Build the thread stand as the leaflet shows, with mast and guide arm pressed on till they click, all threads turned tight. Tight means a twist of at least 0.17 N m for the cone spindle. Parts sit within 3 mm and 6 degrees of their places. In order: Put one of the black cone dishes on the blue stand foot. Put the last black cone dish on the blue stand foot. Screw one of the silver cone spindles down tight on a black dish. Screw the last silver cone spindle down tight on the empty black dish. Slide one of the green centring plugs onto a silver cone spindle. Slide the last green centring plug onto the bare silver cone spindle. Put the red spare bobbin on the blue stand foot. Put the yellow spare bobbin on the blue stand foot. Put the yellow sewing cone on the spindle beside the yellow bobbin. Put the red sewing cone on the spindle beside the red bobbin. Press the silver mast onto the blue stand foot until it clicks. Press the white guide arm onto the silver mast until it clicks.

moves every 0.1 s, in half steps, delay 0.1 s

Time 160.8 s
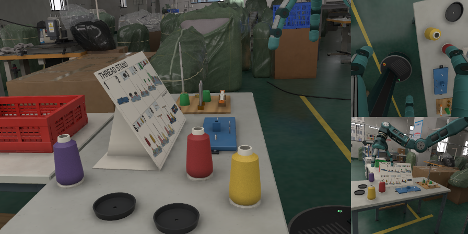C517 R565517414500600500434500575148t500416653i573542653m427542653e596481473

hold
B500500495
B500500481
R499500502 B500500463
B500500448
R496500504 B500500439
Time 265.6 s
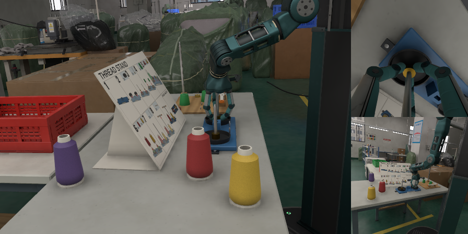C517 R531591536498600504498504400019t500482652i515509652m485509652e590504519

R499498502497608505500m520487488
R499498502497608505500
R500498500496608503500i482489489m520487488
R500498500496608503500t500517492m520487488
R499500502497608505500i483489489m520487487
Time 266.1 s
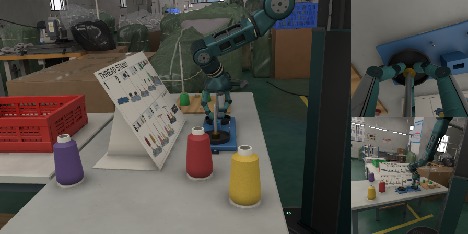C517 R531591536498600504414500449018t500482652i515509652m485509653e574500521

R501498503497608505500i483489489m520487487
R502498501497608505500m520487488
R500500500497608505500i482489489m520487488
R499500502497608505500i482489489m520487487
R499500502497608505500t500516492i482489489m520486487
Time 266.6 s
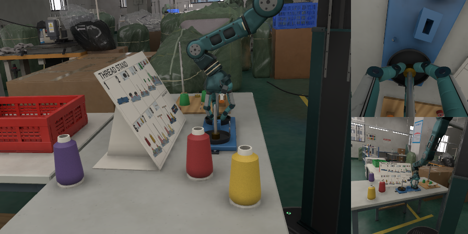C517 R531591536498600504412497547018t500483652i515509652m485509653e571499527

R499500502497608505500i482489489m520487488
R499500502499608506500i482489489m519487488
R500500500499608506500i482489489m519487488
R502500501499608506500i482489489m519486488
R501500503499608506500i482489489m520486488
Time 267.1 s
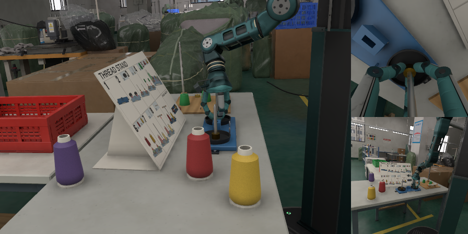C517 R531591536499600504495496600018t500483652i515509652m485509653e584502527

R499500502499606506500i482489489m519486488
R502500501499606506500i482489489m519486488
R502498501500604504500i482489489m519486488
R502500501500598504500i482489489m519486488
R502500501500588504500t500510496i489493494m512491494
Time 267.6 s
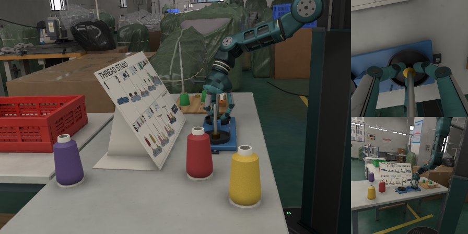C517 R531591536499600504582499557018t500483652i515509652m485509652e600504519

R502500501500574504500t500502499i498499499m502498499
R502500501501562503500t500499500i501500500m499500500
R501500503501556503500t500499500i501501500m499501500
R501500503498542504500t500499500i502501500m499501500
R499500502t500498499i503502500m499501499
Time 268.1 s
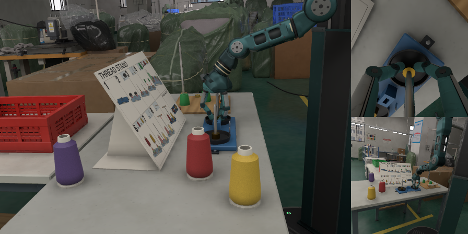C517 R531591536499600504600502492022t500480653i516509652m483510653e606504517

R499500502500506500500t500496499i504502500m496502499
Rm496502499
R500500500500500500500
R502502496501488498500m499501500
R502502496502466496500
